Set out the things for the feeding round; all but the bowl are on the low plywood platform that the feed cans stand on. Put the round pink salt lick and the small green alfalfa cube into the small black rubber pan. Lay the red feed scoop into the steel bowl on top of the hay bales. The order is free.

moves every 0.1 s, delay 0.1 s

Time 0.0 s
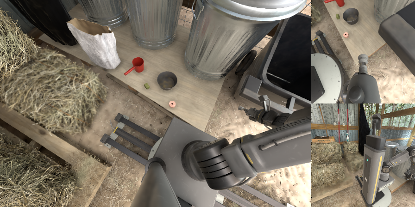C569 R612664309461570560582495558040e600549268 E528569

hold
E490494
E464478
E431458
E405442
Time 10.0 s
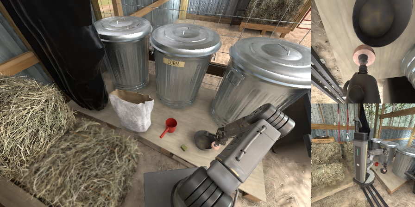C548 R606724355504600505522495597000e598596315 E494548

R495515530497495502500e499532509
R497519513499497501500e498525507
R500515504e499515503
R501508501e500508501
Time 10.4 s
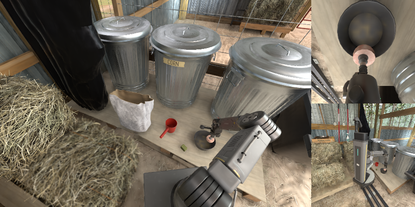C548 R604730368500600500514500599000e598609318 E494548

R500503500e499503502
hold
hold
hold
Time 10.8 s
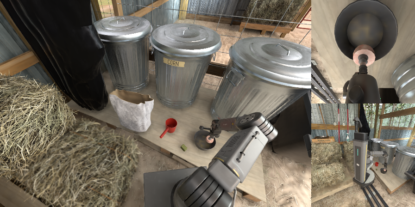C548 R604732368500600500514500599000e598611318 E494548

R501510500
R502521500
R501528499
R501530500500500500500
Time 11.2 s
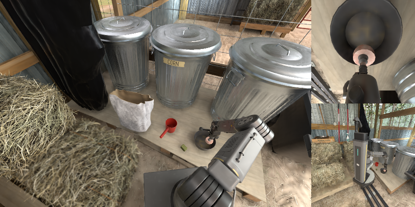C548 R604738368500600500514500599000e598615319 E494548

R501526500
R501520500
R501514500500500500500
R500510500500500500530
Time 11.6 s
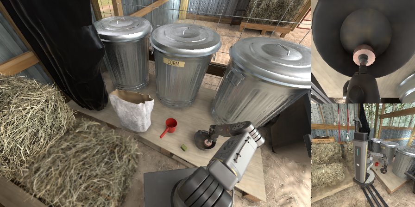C548 R605749368500600500514500599000e597627319 E494548

R500505500
hold
hold
hold
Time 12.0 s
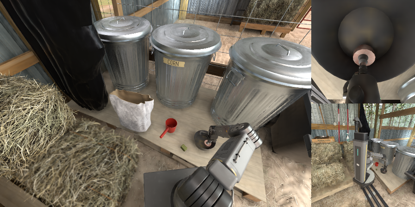C548 R605751368500600500514500599040e596630319 E494548

hold
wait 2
R500488500
R499473500500499500500
R496461500501495499500e503458502
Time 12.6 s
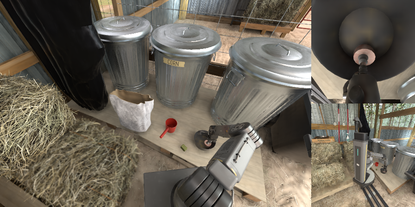C548 R605749368500600500514500599040e596627319 E494548

R489455499503490498500
R478457496504486497500
R468465494504484497500
R461478494503483497500
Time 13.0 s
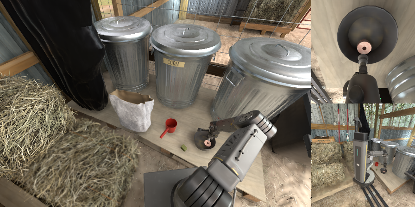C548 R599731367503600505500495600040e596606320 E494548

R456488493502483498500
R455495493500483499500e463481524
R455499493498482500500e464488522
R453501492497482501500
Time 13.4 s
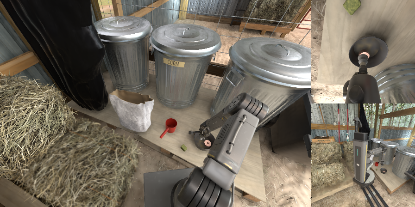C548 R581724364504600509474492596040e582593329 E494548

R454504492496483501500
R458515494495484501500
R466527495494486501500
R480529496496490501500
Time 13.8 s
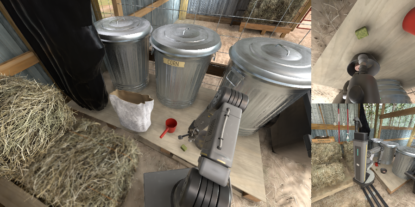C548 R561727361501600504449497586040e569593337 E494548

R492525498498494501500
R499517500
R500509500
R500503500
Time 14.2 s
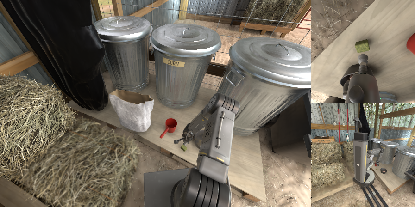C548 R555738360500600499440500580040e569604339 E494548

hold
hold
R501510499500500500460
R502520499
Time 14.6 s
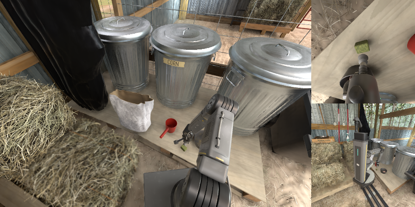C548 R555738360500600500441500580040e569605340 E494548

R503521499
R502518499501501500500
R501515499
R501511499
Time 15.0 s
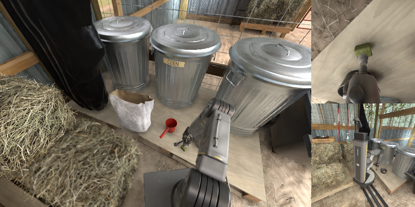C548 R556747359500600500441500581000e568613341 E494548

R501505500
hold
R500500500
hold
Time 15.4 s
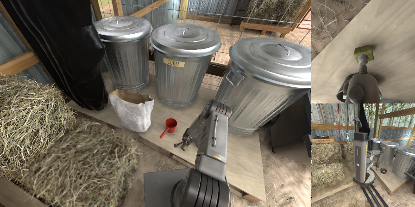C548 R557750359500600500441500581000e567615341 E494548

R500498500
R500487500e497487501
R501474500
R505462502501503499500
R511455505502505499500
